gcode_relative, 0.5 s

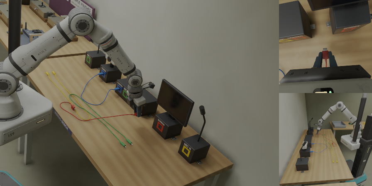R 433 510 82, 11 28 -95, 92 -38 0, 20. Base. Camera 1145 -765 1027, -43 76 -49, 79 58 20

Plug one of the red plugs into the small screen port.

G91 G1 X12.4 Y7.6 Z-0.2 A0.2 B0.0 C3.2 S10.1
